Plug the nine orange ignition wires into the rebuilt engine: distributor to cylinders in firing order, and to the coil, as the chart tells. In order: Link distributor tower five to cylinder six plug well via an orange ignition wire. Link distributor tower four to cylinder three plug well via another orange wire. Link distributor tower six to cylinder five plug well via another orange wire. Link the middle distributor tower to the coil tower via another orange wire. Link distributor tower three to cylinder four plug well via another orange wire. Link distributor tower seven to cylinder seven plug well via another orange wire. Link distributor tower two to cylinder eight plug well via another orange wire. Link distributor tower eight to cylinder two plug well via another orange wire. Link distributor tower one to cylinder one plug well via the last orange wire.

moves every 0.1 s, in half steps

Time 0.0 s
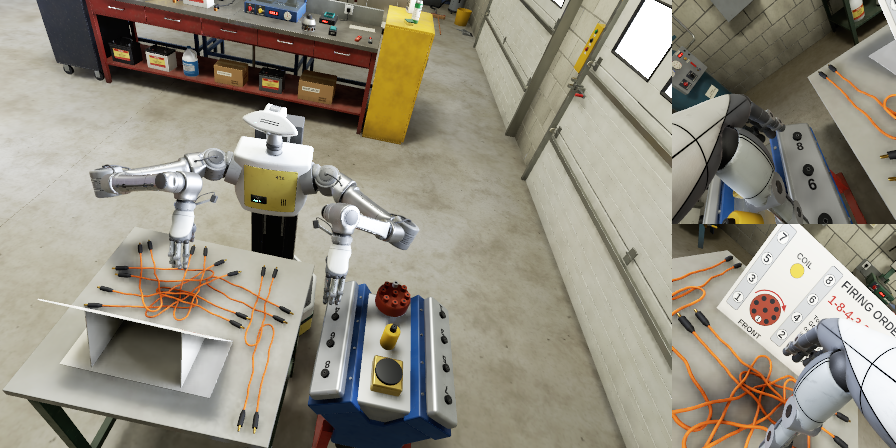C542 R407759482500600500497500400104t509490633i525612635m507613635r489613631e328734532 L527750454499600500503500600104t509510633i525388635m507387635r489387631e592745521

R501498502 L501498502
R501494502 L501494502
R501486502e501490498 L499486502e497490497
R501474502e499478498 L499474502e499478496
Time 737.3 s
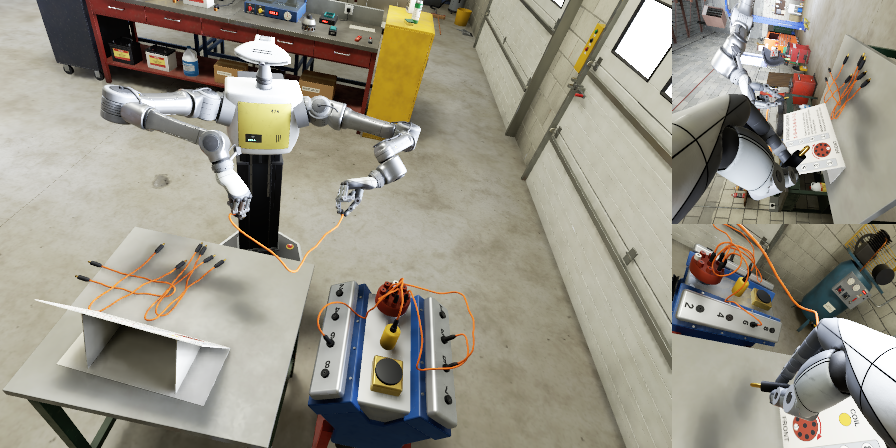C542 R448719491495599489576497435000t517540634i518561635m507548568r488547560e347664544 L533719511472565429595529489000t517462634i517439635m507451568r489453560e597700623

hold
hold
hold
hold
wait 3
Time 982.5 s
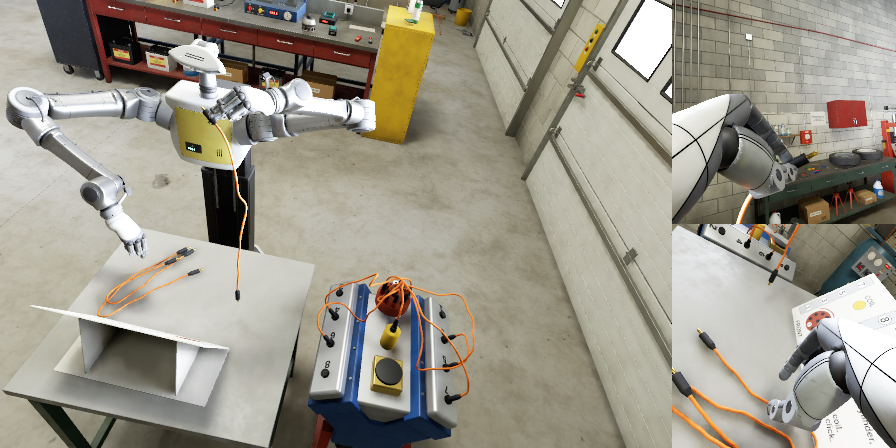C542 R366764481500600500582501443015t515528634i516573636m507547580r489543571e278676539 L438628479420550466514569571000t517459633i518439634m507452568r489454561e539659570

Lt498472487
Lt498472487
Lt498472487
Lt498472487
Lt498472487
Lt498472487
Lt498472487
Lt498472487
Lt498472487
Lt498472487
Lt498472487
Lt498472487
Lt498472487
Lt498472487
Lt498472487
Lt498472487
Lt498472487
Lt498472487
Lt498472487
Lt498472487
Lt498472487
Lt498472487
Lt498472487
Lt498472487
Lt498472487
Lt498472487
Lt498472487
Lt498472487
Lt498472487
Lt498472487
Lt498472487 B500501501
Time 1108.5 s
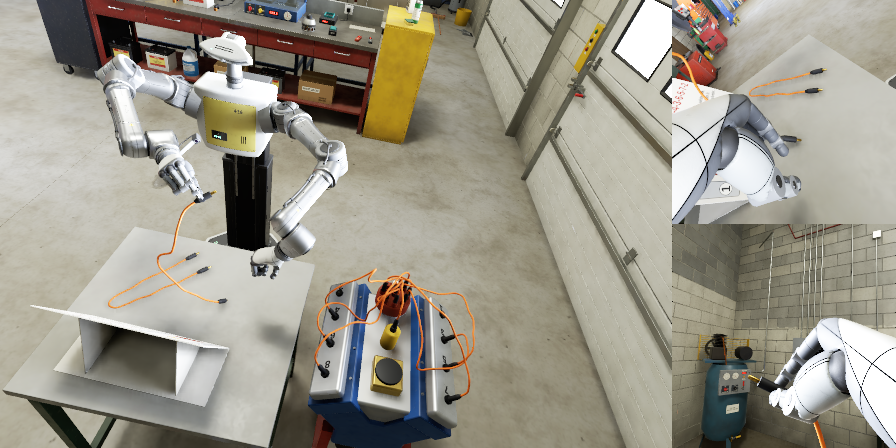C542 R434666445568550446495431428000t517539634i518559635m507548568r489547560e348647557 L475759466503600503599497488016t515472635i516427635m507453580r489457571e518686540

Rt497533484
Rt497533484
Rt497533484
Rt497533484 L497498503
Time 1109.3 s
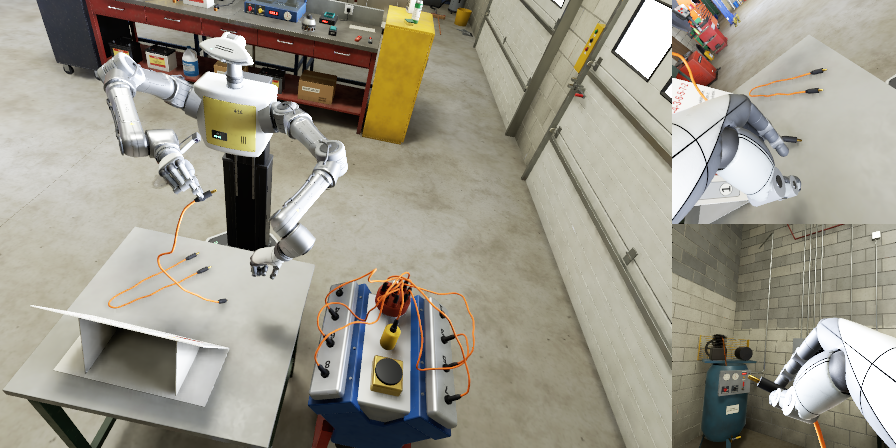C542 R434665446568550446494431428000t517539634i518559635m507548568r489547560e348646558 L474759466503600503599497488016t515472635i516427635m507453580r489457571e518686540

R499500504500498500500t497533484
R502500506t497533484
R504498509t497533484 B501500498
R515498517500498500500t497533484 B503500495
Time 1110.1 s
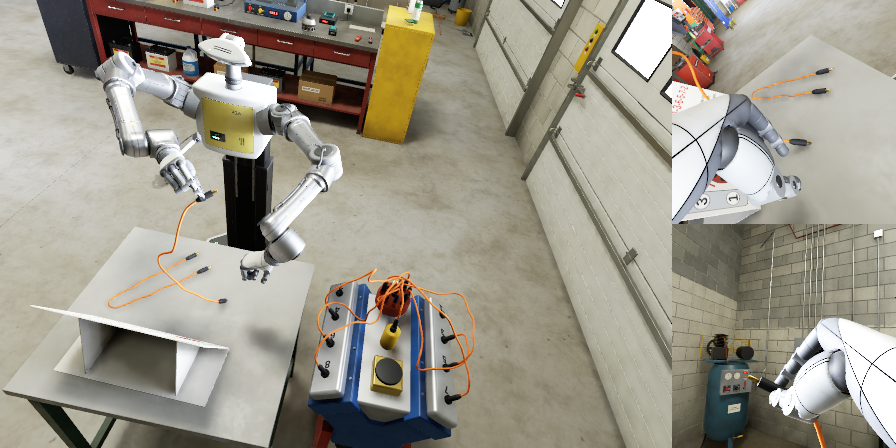C542 R435666446568550447495431428000t517539634i518559635m507548568r489547560e348645557 L466759460504600503599497484016t515472635i516427635m507453580r489457571e514686533

R557498537500492500500t496533484 B514501480
R560496538498492501500t496533484 B515501479
R564498541498490501500t496533484 B515501478
R564498541500490500500t496533484 B515501477
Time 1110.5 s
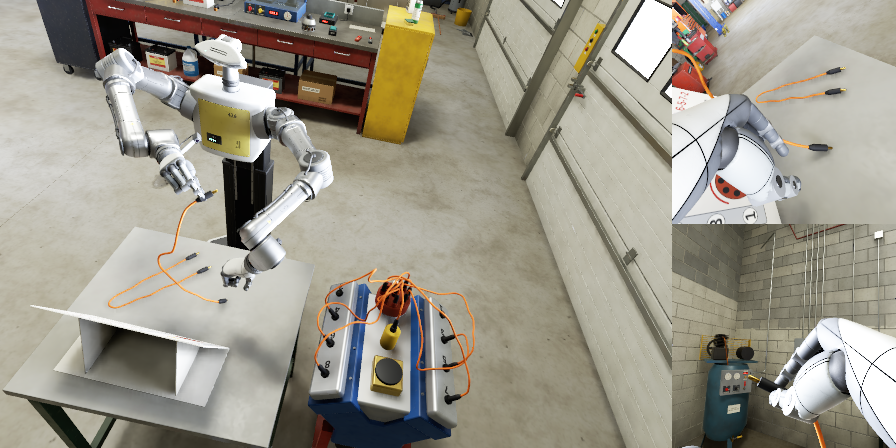C542 R435666446568550447495430428000t517539634i518559635m507548568r489547560e348642557 L455759452504600503598497479016t515472635i516427635m507453580r489457571e506686521

R564498541500490500500t496533484 B515501477
R562498540500492500500t496533484 B515501477
R559496536499492498500t496533484e523504494 B514502478
R555498535500492500500t496533484e518508491 B513501481
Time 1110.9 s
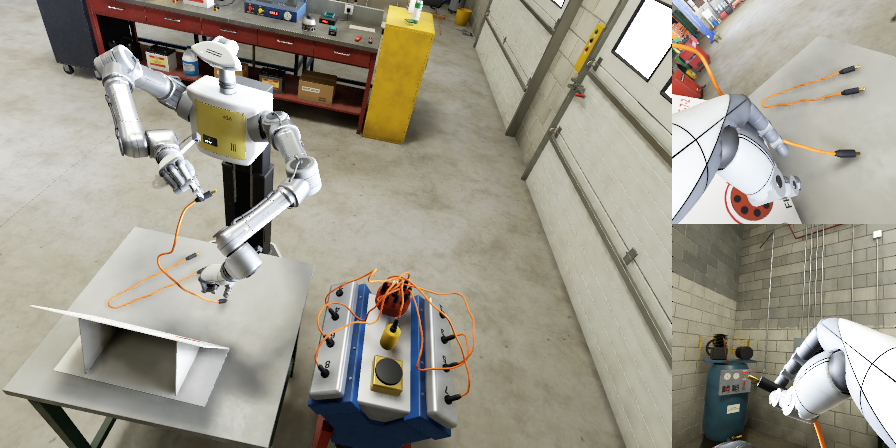C542 R434666446568550447495431428000t517539634i518559635m507548568r489547560e348639556 L440759443504600502596497472016t515472635i516427635m507453580r489457571e496686510

R547498531500492500500t496533484e517508494 B511501483
R538498527500494500500t496533484e517508494 B509501486
R529498523500496500500t496533484 B507501489
R521496517t496533484 B505500493
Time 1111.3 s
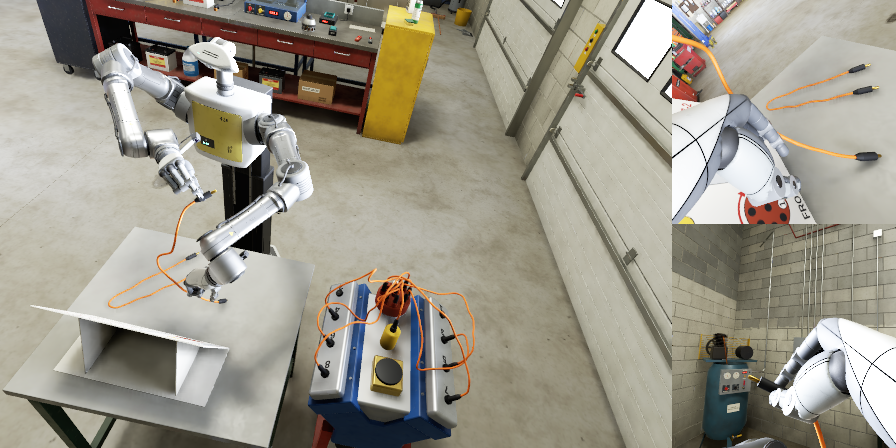C542 R434666446568551447495431428000t517539634i518559635m507548568r489547560e348638556 L432759439504600502595497468016t515472635i516427635m507453580r489457571e490686503

R511496512498498501500t496533484 B503500496
Rt496533484
Rt496533484
Rt496533484
Rt496533484
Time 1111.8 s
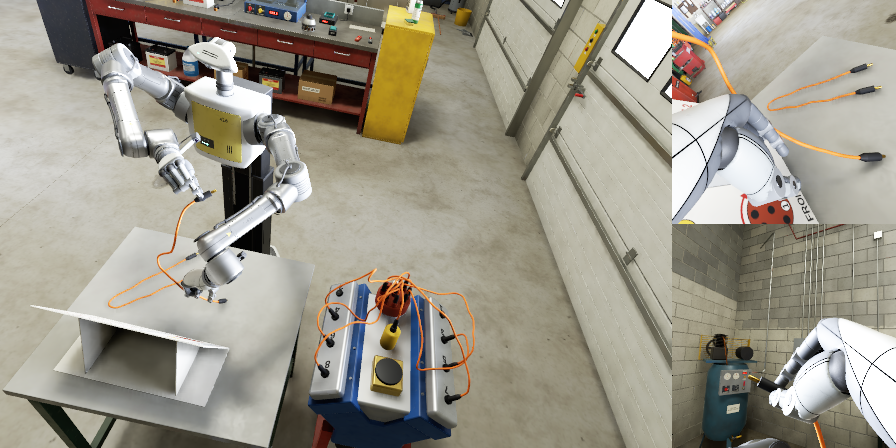C542 R434666446568550447495431428000t517539634i518559635m507548568r489547560e347638556 L431759439504600502595497468016t515472635i516427635m507453580r489457571e489686502

Rt496533484
Rt496533484
Rt496533484
Rt496533484
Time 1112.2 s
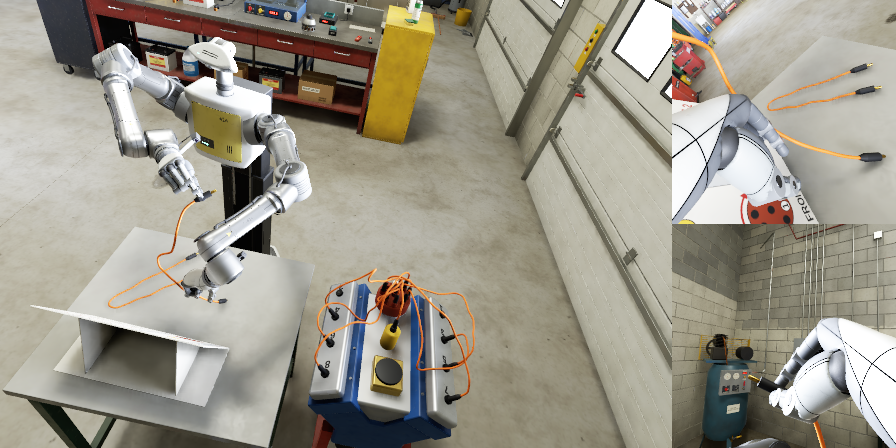C542 R434666446568550447495431428000t517539634i518559635m507548568r489547560e347638556 L431759439504600502595497468016t515472635i516427635m507453580r489457571e489686502

Rt496533484
Rt496533484
R500498506t496533484 L500498506
R503500512t496533484 L502502516502504499500
R507500519t496533484 L503508528504508501500
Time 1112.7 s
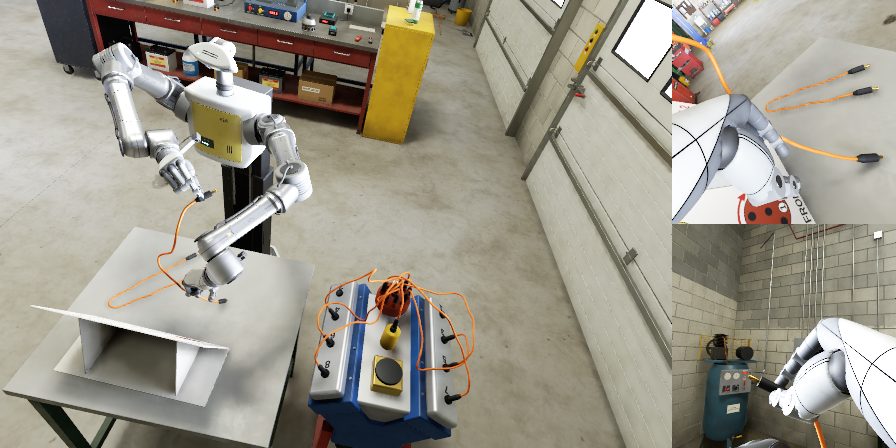C542 R434666446568550447495430428000t517539634i518559635m507548568r489547560e348637556 L431760440504600503594497466016t515472635i516427635m507453580r489457571e490686502

R515502527t496533484 L508516546504512501500
R519504532t496533484 L514524561504516501500
R516504529t496533484 L516530568503520503500e529506509
R509502520t496533484 L514534569499520504500e532504510
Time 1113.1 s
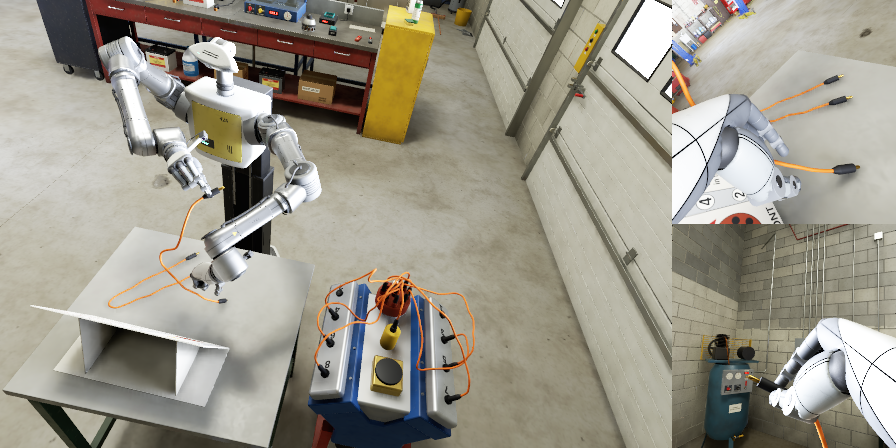C542 R437667451568550447495430428000t517539634i518559635m507548568r489547560e351633559 L434765450503600505590499457016t515472635i516427635m507453580r489457571e496687504

Rt496533484 L510542562493518504500e534508512
Rt496533484 L507548550490514503500e529518509
R497498505t496533484 L505540534490510503500
Rt496533484 L503526520492506502500
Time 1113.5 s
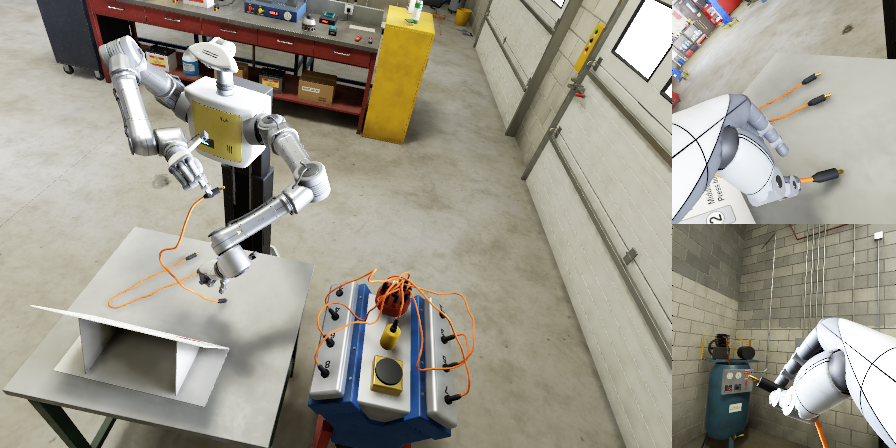C542 R438667452568550447495431428000t517539634i518559635m507548568r489547560e351633559 L435774460501600497585498447016t515472635i516427635m507453580r489457571e504688507

Rt496533484 L501510510
Rt496533484 L500502506
Rt496533484
Rt496533484
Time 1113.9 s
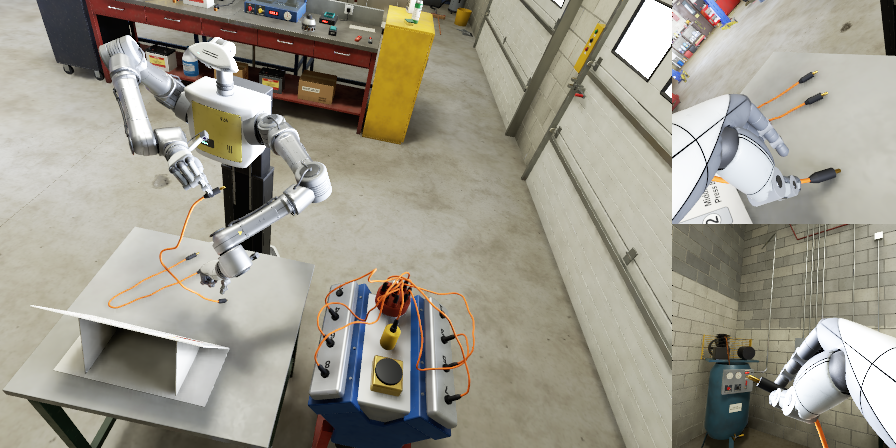C542 R438667452568550447495430428000t517539634i518559635m507548568r489547560e351632559 L435776461501600497585497447016t515472635i516427635m507453580r489457571e505689507

Rt496533484
Rt496533484
Rt496533484 L499496502
R499498502t496533484 L498498501
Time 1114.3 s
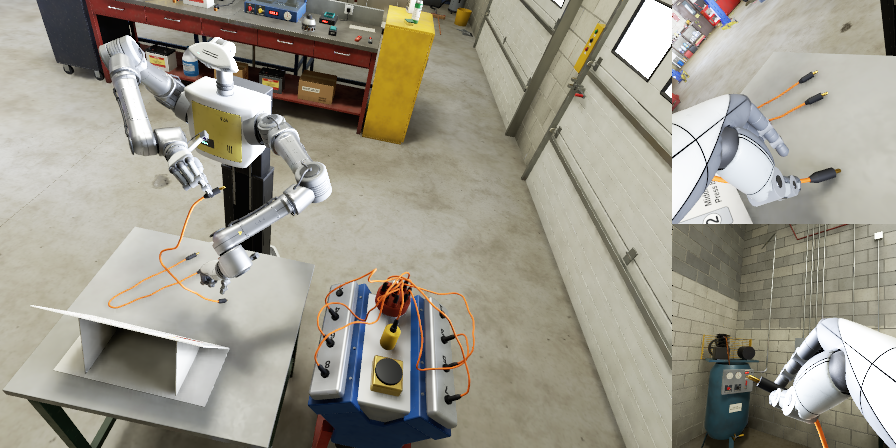C542 R438667452568550447495430428000t517539634i518559635m507548568r489547560e351633559 L435776461501600497585497447016t515472635i516427635m507453580r489457571e505689507

Rt496533484
Rt496533484 L499498502
R499496504t496533484
Rt496533484
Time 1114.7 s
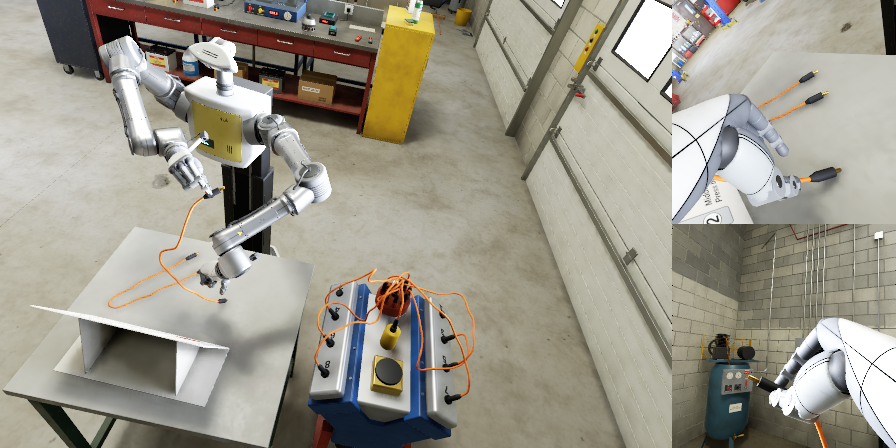C542 R438667452568550447495431428000t517539634i518559635m507548568r489547560e351633559 L435776461501600497585497447016t515472635i516427635m507453580r489457571e504689507

Rt496533484
Rt495533484
Rt495533484
Rt495533484
Rt495533484
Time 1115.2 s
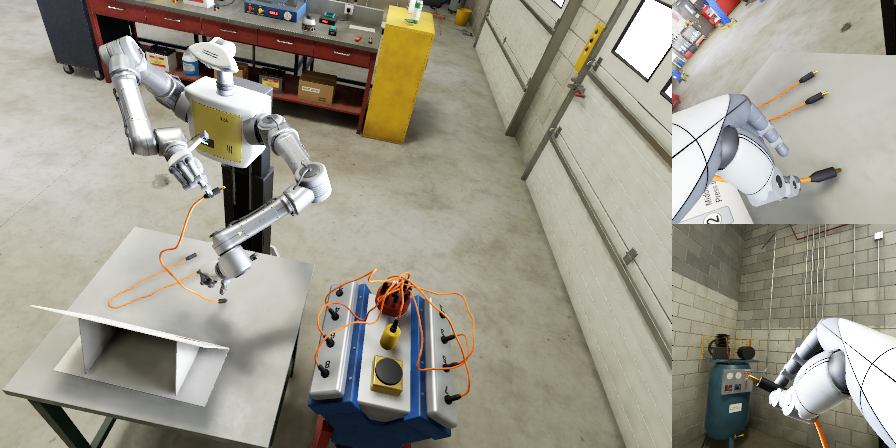C542 R438667452568550447495430428000t517539634i518559635m507548568r489547560e351633559 L435776461501600497585497447016t515472635i516427635m507453580r489457571e504689507

Rt495533484
Rt495533484
Rt495533484
Rt495533484
Rt495533484 L500502506
Rt495533484 L503510510498498501500
Rt495533484 L505526513498496501500
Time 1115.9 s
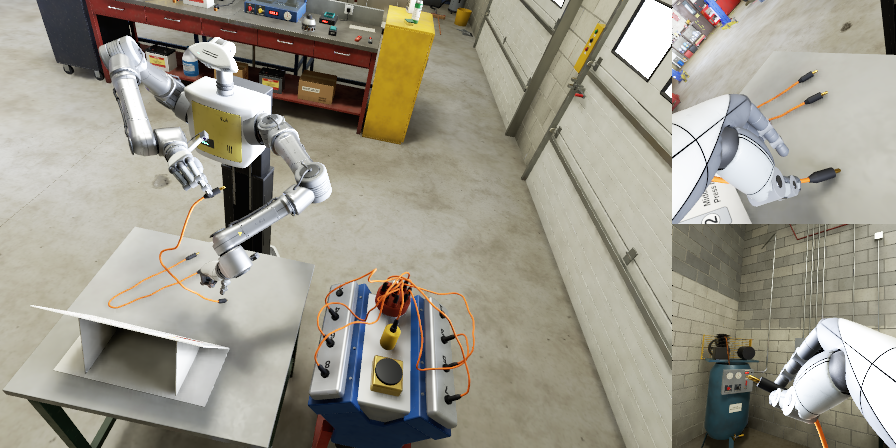C542 R438667452568550447495430428000t517539634i518559635m507548568r489547560e351633559 L435777461501600496585497447016t515472635i516427635m507453580r489457571e505689507

Rt495533484 L509540518496494501500
Rt495533484 L510550522496492501500e512518505
Rt495533484 L512552522497492503500e509518504
Rt495533484 L508548514497494503500
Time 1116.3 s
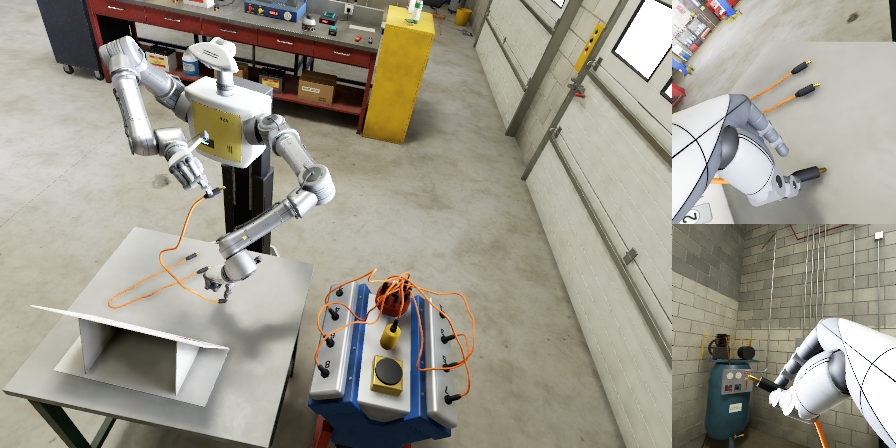C542 R438667452568550447495431428000t517539634i518559635m507548568r489547560e351633559 L438787465500600494587497451016t515472635i516427635m507453580r489457571e508692508

Rt495533484 L502542506498496501500
Rt495533484 L496534499
Rt495533484 L495526495
Rt495533484 L495516495
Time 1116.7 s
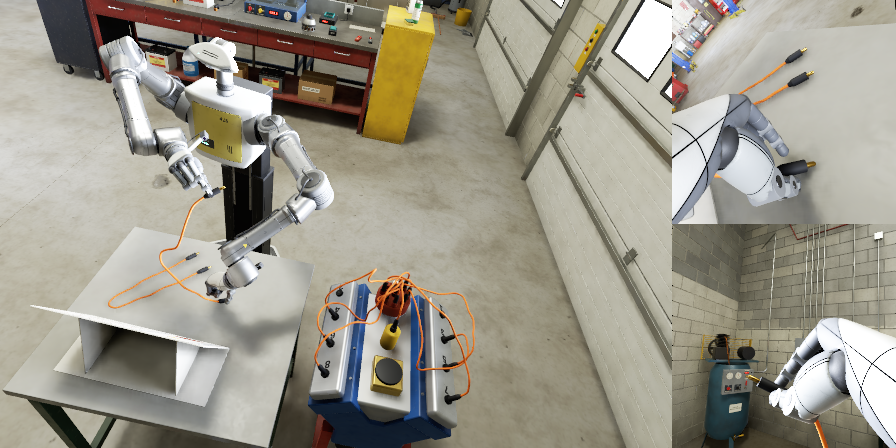C542 R438667452568550447495430428000t517539634i518559635m507548568r489547560e351633559 L437795464500600494588497453016t515472635i516427635m507453580r489457571e507697508

Rt495533484 L497508497
R500498506t495533484
Rt495533484
Rt495533484
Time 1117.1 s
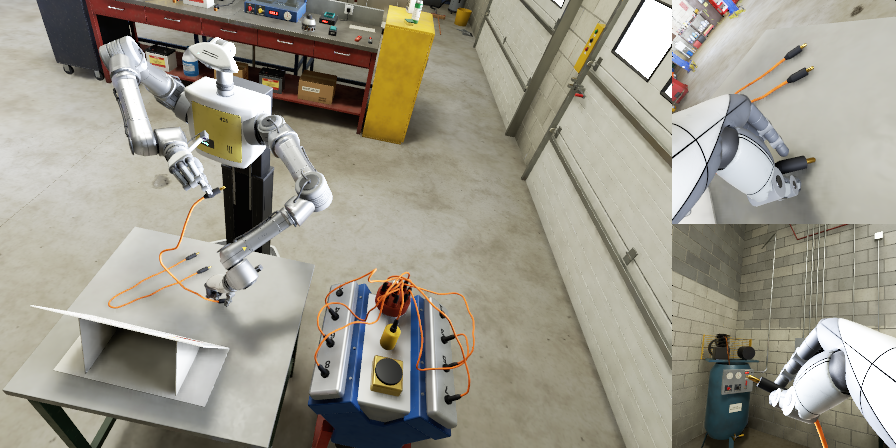C542 R438667452568550447495430428000t517539634i518559635m507548568r489547560e351633559 L437796463500600494588497453016t515472635i516427635m507453580r489457571e506698507

Rt495533484
Rt495533484
Rt495533484 Lt500497500i500501500
Rt495533484 Lt501494500i500505500
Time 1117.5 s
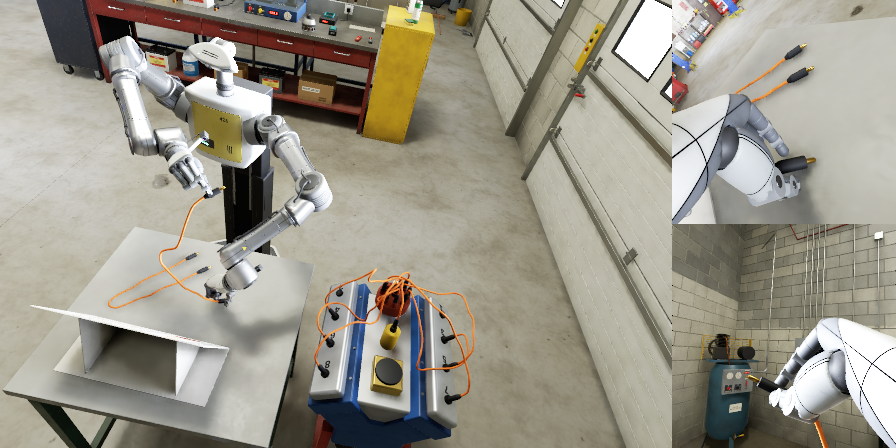C542 R438667452568550447495431428000t517539634i518559635m507548568r489547560e351633559 L437796463500600494588497453015t515471635i516427635m507453580r489457571e506698507

Rt495533483i506466480
Rt495533483 Lt501494500i500505500
Rt495533484 Lt501495500i501505500
Rt495533484i505467481 Lt501495500i501505500
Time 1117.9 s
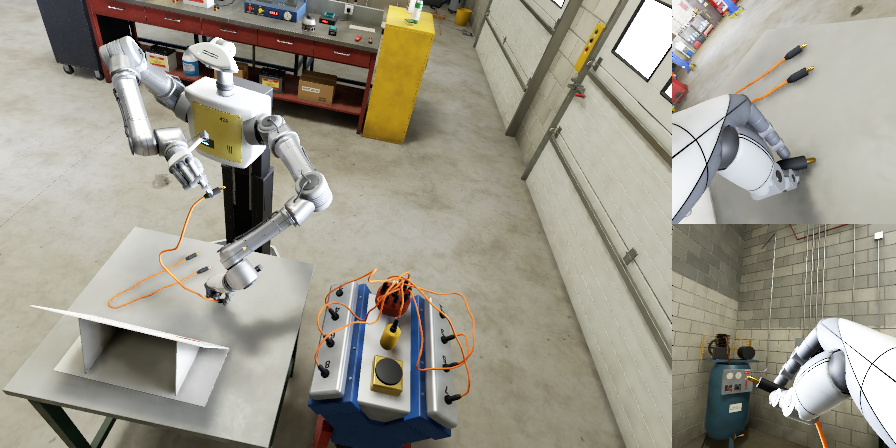C542 R438667452568550447495430428000t517539633i519559635m507548568r489547560e351633559 L437796463500600494588497453005t516464635i517433636m507453580r489457571e506698507

Rt495533484 Lt501495500i501505500
Rt495533484 Lt501493498i501507498
Rt495533484 Lt502480492i503519492m500500497r500499498
Rt495533484 Lt504468485i506531485r500500497
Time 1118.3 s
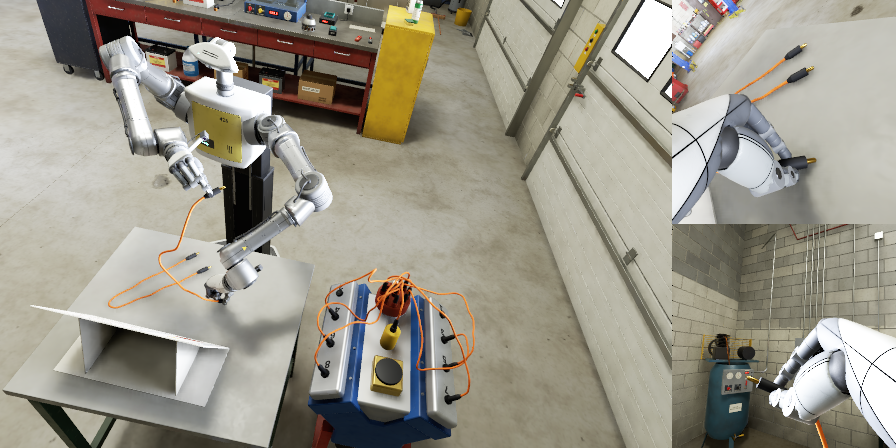C542 R438667452568550447495430428000t517539633i519559635m507548568r489547560e351633559 L437796463500600494588497453001t517461634i517435635m507453580r489457571e506698507

Rt495533484 Lt504465483i506533483m500500496r500500497
Rt495533484 Lt504466483m500500497r500500497
Rt495533484 Lt504468484m500500497r500500497
Rt495533484 Lt503469484m500500497r500500497
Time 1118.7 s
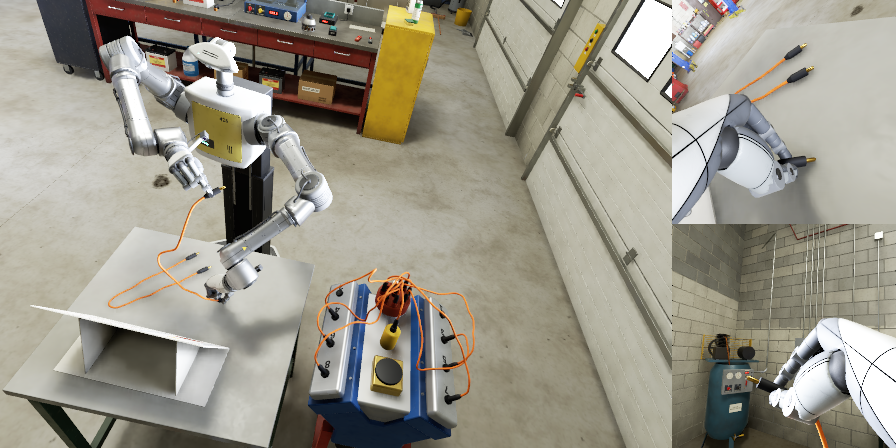C542 R438667452568550447495430428000t517539633i519559635m507548568r489547560e351633559 L437796463500600494588497453000t517458633i517437635m507453576r489456567e506698507

Rt495533484 Lt503469485m500500497r500499497
Rt495533484 Lt503469485m500500497r500499497
Rt495533484 Lt503469485i506532483m500500497r500499497
Rt496533484 Lt503469484m500500497r500499497
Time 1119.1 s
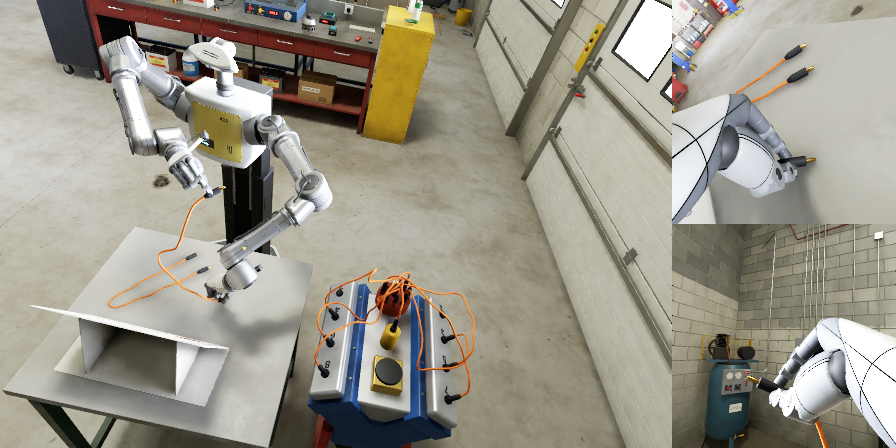C542 R438667452568550447495430428000t517539633i519559635m507548568r489547560e351633559 L437796463500600494588497453000t517458633i518437635m507452572r489455563e506698507

Rt496533484 L499496502t503469484m500500497
Rt496533484 L499492502t503469484m500500497r500499499
Rt496533484 L499484502t503469485m500499498r500499499
Rt496533484 L499470502t503470485
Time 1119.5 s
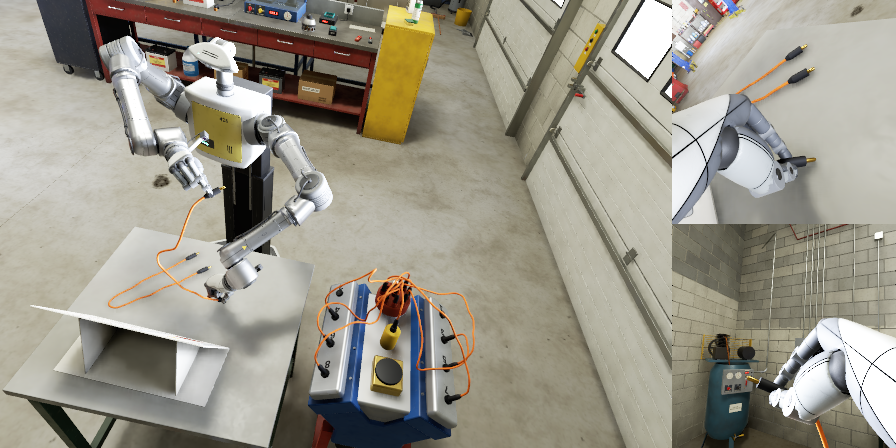C542 R438667452568550447495431428000t517539633i519559635m507548568r489547560e351633559 L437795463500600494588497453000t517458633i518437635m507452568r489454561e506697507

Rt496533484 L499458502t503470485m500499499
Rt496533484 L499460502t503469485e501480502
Rt496533484 L499470502t503469485e496484499
Rt496533484 L499484502t503470485
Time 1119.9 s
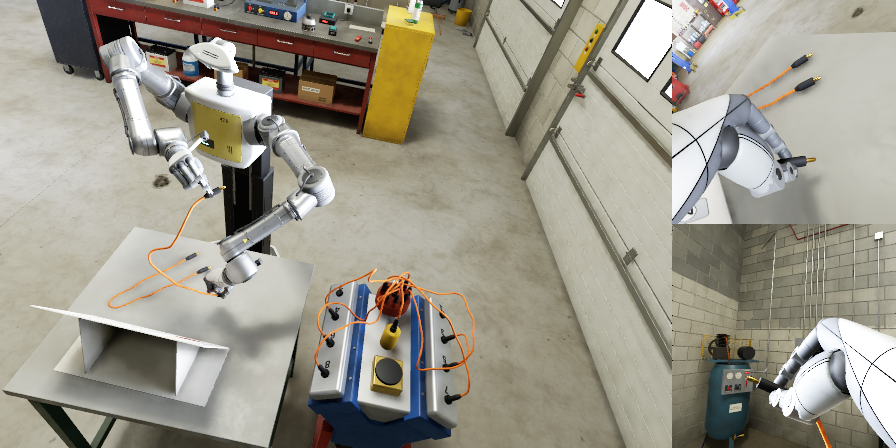C542 R438667452568550447495430428000t517539633i519559635m507548568r489547560e351633559 L437788463500600493588497453000t517458633i518437635m507451568r489454560e507693508

Rt496533485 Lt503470485
Rt496533485 Lt503470485
Rt496533484 Lt503470485
Rt496533484 Lt503470485
Rt496533484 Lt503470485
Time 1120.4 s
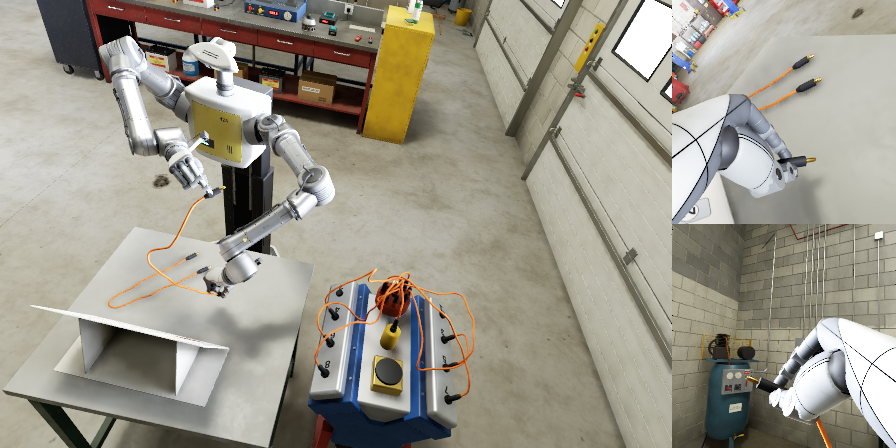C542 R438667452568550447495431428000t517539633i519559635m507548568r489547560e351633559 L437787463500600494588497453000t517458633i518437635m507451568r489454560e507693508

R497500505t496533484 Lt503470485
R489508507503500503500t496533484 Lt503470485
R480522511504498509500t496533484 Lt503470485
R465538517508496514500t496533484 Lt503470485
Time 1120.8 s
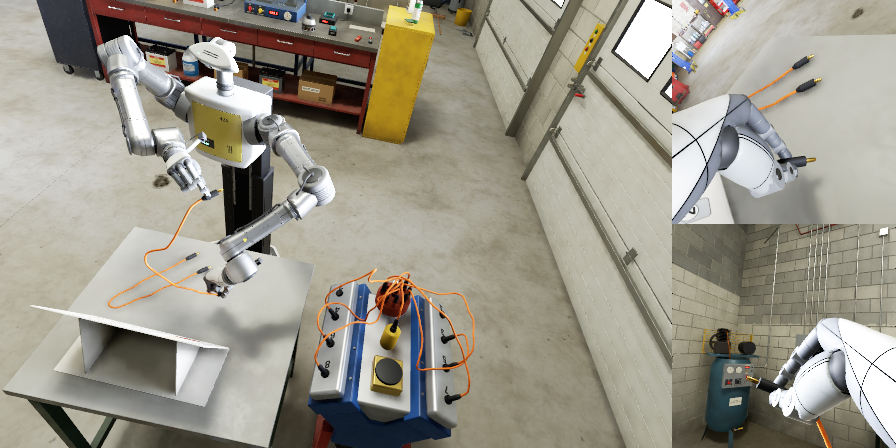C542 R435671453566554448499432427000t517539633i519559635m507548568r489547560e350633559 L437787463500600494588497453000t517458633i518437635m507451568r489454560e507693508

R454554520511496520500t496533484 L497494505t503470485
R448562522515496525500t496533484 L495482503499500502500t503470485
R446566524515496527500t496533484 L493466504497500505500t503470485
R449568526515496527500t497533484 L491442506498502509500t503470485
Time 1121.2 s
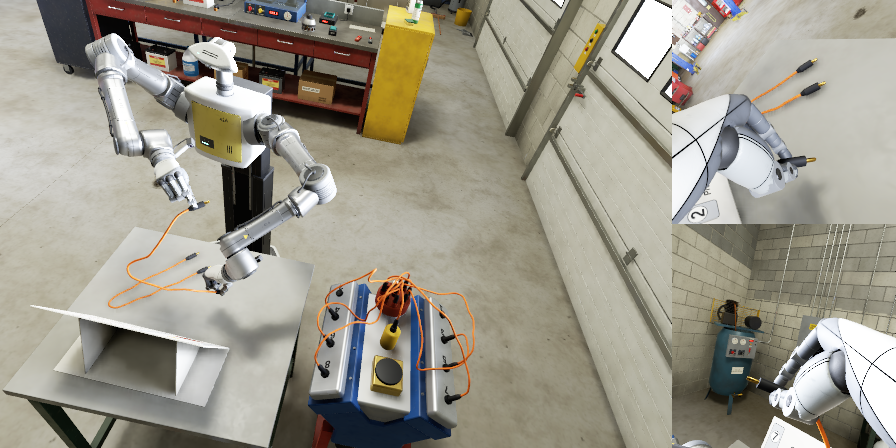C542 R426683456558568455510439421000t517539633i519559635m507548568r489547560e342633560 L436784463498600493588498453000t517458633i518437635m507451568r489454560e509691509

R448566524515498527500t497533484 L486420508499504513500t503470485
R446566524515498527500t497533484 L483408506498504515500t503470485e513468511
R443562527513498528500t497533484 L482404509498504515500t503470485
R435554529513498528500t497533484 L481404507497504513500t503470485
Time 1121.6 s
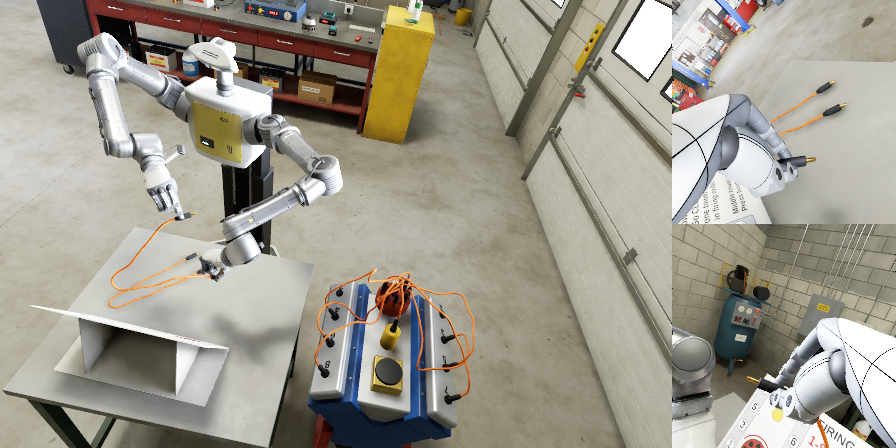C542 R414698460544582463522450416000t517539633i519559635m507548568r489547560e335634561 L433767464488599491587506451000t517458633i518437635m507451568r489454560e513684512

R429540531514500529500t497533484 L481404507497506513500t503470485
R424528534512500530500t497533484 L480404509498506515500t503470485e506476509
R421518537512500530500t497533484e444506517 L478406510498504515500t503470485e504476507
R417514538510502530500t497533484e436514517 L470414512498504515500t503470485e497480503
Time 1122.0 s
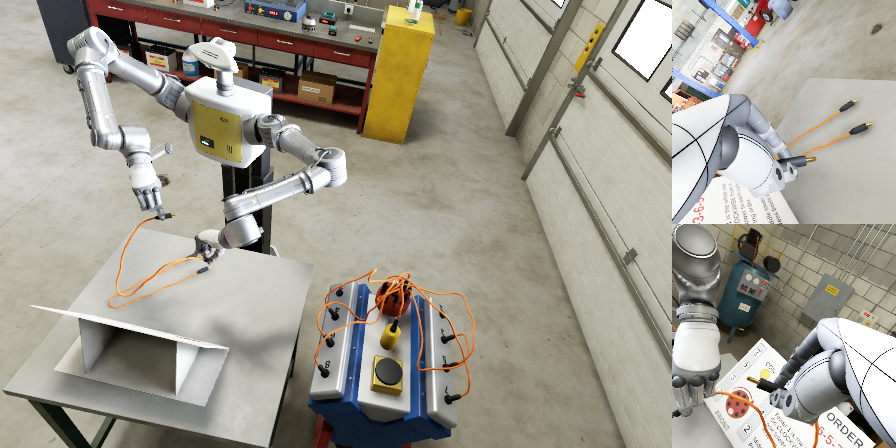C542 R395706468524593471532464412000t517539633i519559635m507548568r489547560e327632565 L428745466477597489584514447000t517458633i518437635m507451568r489454560e516678516

R414512535510504530500t497533484e445510518 L458422513498504515500t503470486
R416512534509504529500t497533484e460500521 L442432515498504515500t503470486
R418514536509504529500t497533484i505467481e464500520 L431440520498504515500t503470485
R418514536508504529500t497533484e468500521 L425444522498504515500t503470485
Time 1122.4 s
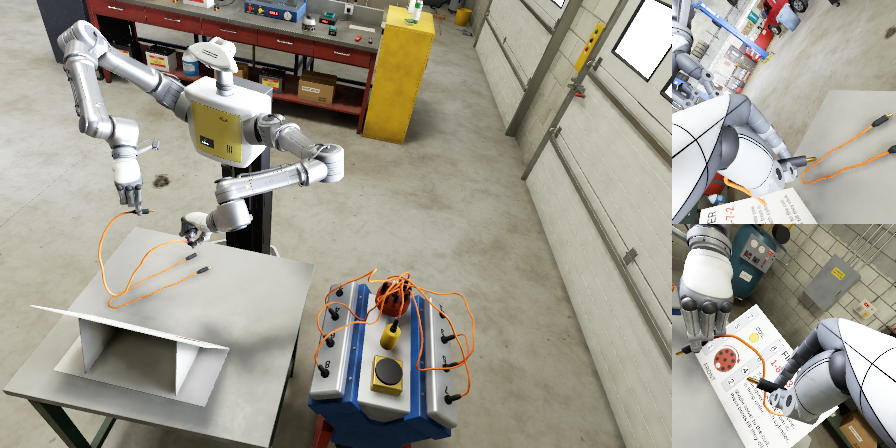C542 R379709473506597475535474410000t517539633i519559635m507548568r489547560e317631571 L417732468468594488581520445000t517458633i518438635m507451568r489454560e514675515

R419514538508506529500t497533484e477494523 L426446524498506515500t503470485e472514480
R419514538506506531500t497533484e479494522 L425448522498504515500t503470485e472518478
R419514538506506531500t497533484e480496520 L431454522498504515500t503470485e472520478
R416516536504508530500t497533484e489490520 L446462516497504511500t503470485e477520483
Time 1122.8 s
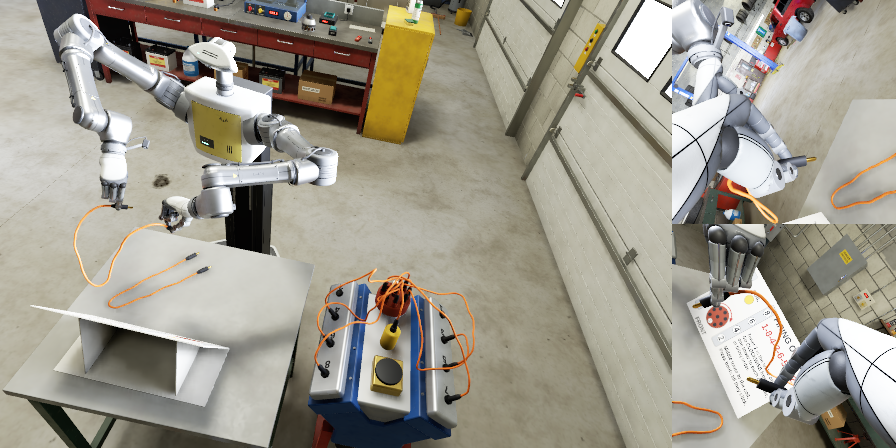C542 R359713481483596479536487408000t517539633i519559635m507548568r489547560e312629577 L400721472457590487576528441000t517458633i518438635m507451568r489454560e509676512

R418516536502508531500t497533484e486494518 L466476511498502507500t503470485
R420514535501508529500t498533485e486496516 L485488506499500504500t502470485
R419516538501510529500t498533485e489496515 Lt502470485
R421516537499510529500t498533484e483502513 Lt502470485
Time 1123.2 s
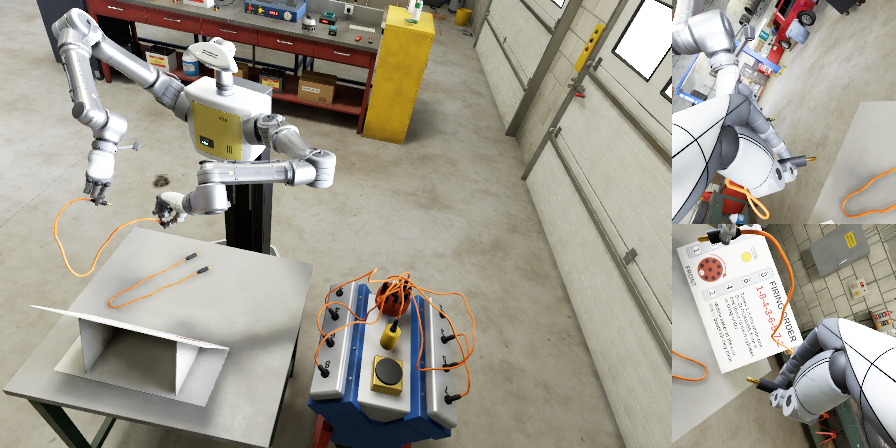C542 R341717488462591481532493406000t517539633i519559635m507548568r489547560e309627582 L397719472455589487575529441000t517458633i518438635m507451568r489454560e507678510

R428514533499508527500t498533484e482506509 L499498504t502470485
R444510525499508521500t498533484 Lt502470485
R465506517499506513500t498533484 Lt502470485
R486502510t498533484 Lt502470485
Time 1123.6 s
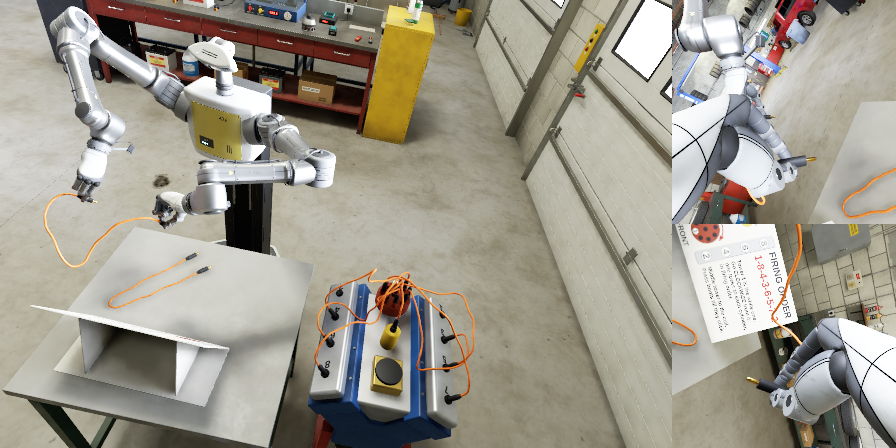C542 R330719492451585482529496404000t517539633i519559635m507548568r489547560e307627584 L397719472455589487575529441000t517458633i518438635m507451568r489454560e507678510

R495500505501500504500t498533484 Lt502470485
Rt498533484 Lt502470485
Rt498533484 Lt502470485
Rt498533484 Lt502470485
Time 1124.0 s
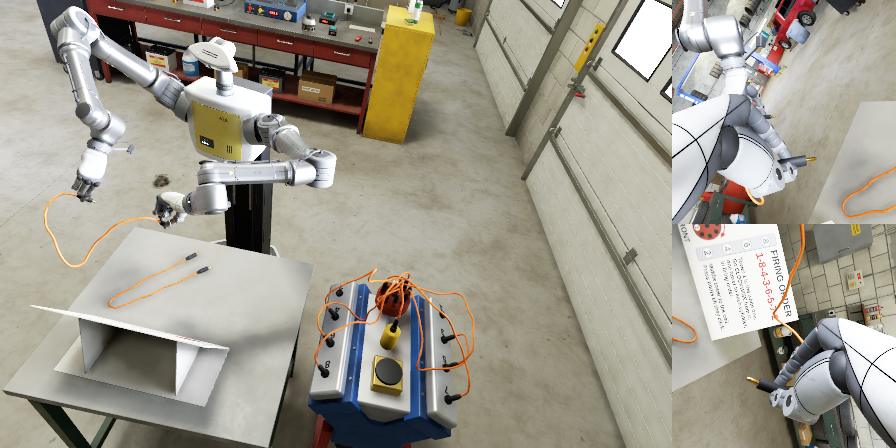C542 R330719492450585482529497404000t517539633i519559635m507548568r489547560e307626584 L397719472455589487575529441000t517458633i518438635m507451568r489454560e507678510

Rt498533484 Lt502470485
R501500502t498533484 Lt502470485i506533482
Rt498533484 Lt502470485
Rt498533484 Lt502470485
Rt498533484 Lt502470485
Rt498533485 Lt502470485
Rt498533485 Lt502470485
Rt498533484 Lt502470485 B499502500
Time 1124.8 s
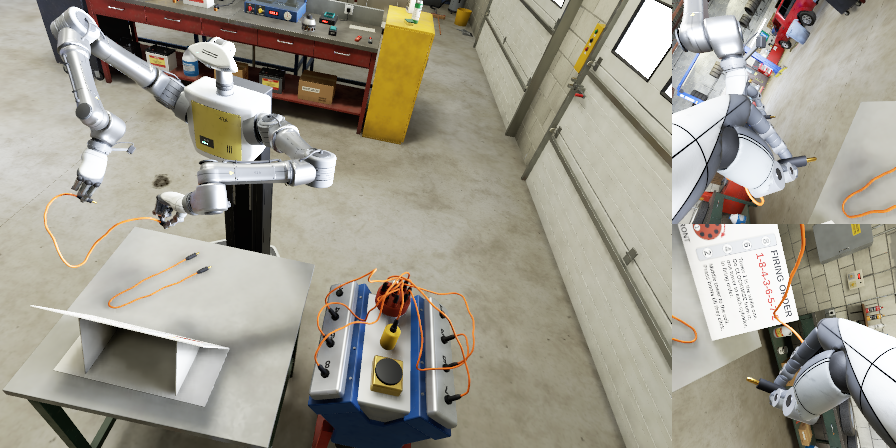C542 R330719491450585482529497404000t517539633i519559635m507548568r489547560e307627584 L397719472455589487575529441000t517458633i518438635m507451568r489454560e508678510

Rt498533484 Lt502470485 B497506501
Rt498533484 Lt502470485 B495513503
Rt499533484 Lt502470485 B492520505
Rt499533484 Lt502470485 B490527506
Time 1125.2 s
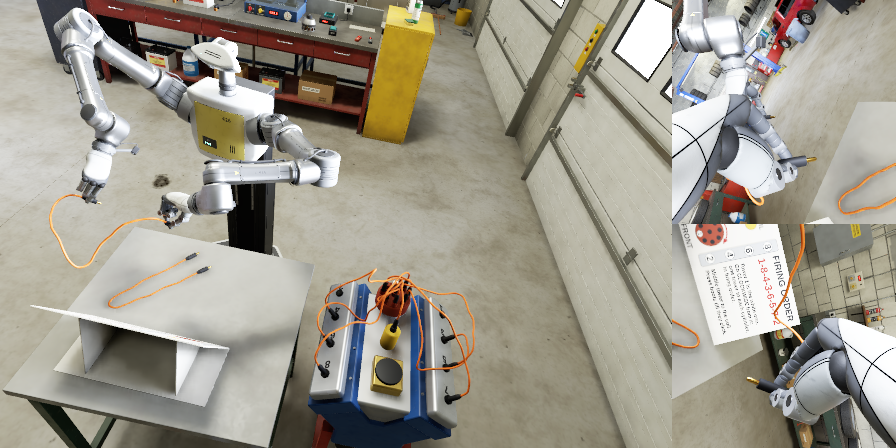C542 R335719491450585482530497405000t517539633i519559635m507548568r489547560e313626584 L402719473456589487576529441000t517458633i518438635m507451568r489454560e514677511

Rt499533484 Lt502470485 B487533507
Rt499533485 Lt502470485 B484539508
Rt499533485 Lt502470485 B482545509
R501498504t499533484 Lt502470485 B480550510
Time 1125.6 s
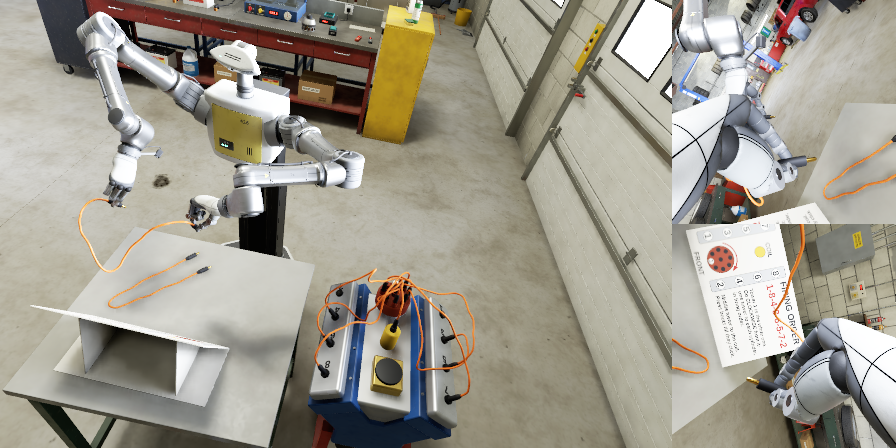C542 R356719490451585480532497405000t517539633i519559635m507548568r489547560e331626582 L423719473456589486577529443000t517458633i518438635m507451568r489454560e534678514

Rt499533484 Lt502470485 B478554511
Rt499533484 Lt502470485 B476559512
Rt499533484 Lt502470486 B475562513
Rt499533484 Lt502470486 B474565514
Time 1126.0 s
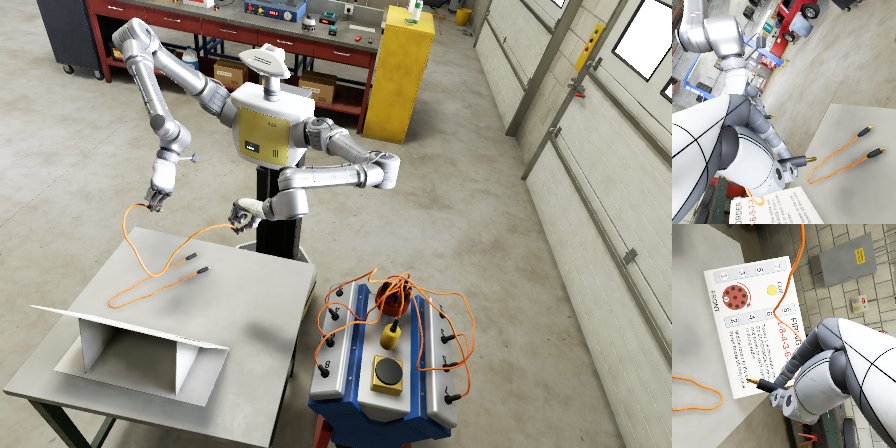C542 R387719489451585479535497406000t517539633i519559635m507548568r489547560e358627580 L455719475456589484579529446000t517458633i518438635m507451568r489454560e563678520

Rt499533485 Lt502470486 B472567515
Rt499533485 Lt502470485 B472569514
Rt499533484 Lt502470485 B471570514
Rt499533484 Lt503470485 B471571515
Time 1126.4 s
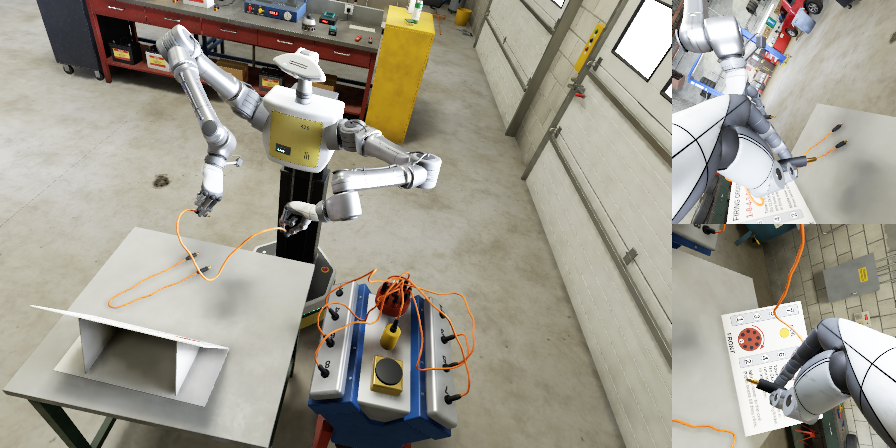C542 R424719490452585477539497408000t517539633i519559635m507548568r489547560e391627580 L492719478457589483581529449000t517458633i518438635m507451567r489454560e599678528

Rt499533484 Lt502470485 B471570515
Rt499533484 Lt502470485 B472569515
Rt499533484 Lt502470485 B473566514
Rt499533484 Lt502470485 B474564513
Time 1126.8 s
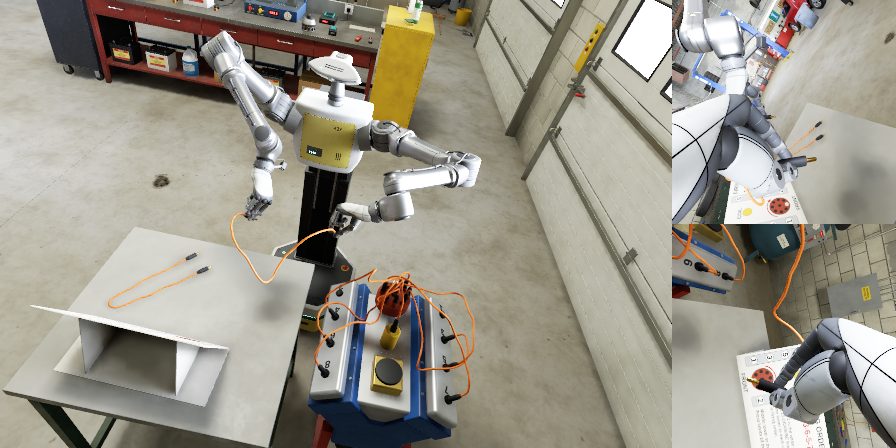C542 R461719492453585475543497410000t517539633i519559635m507548568r489547560e425627580 L531719483458588481583529452000t517458633i518438635m507451567r489454560e634678537

Rt499533485 Lt502470486 B475561513
Rt499533485 Lt502470486 B477558512
Rt499533484 Lt502470486 B479553511
Rt500533484 Lt502470485 B481548510
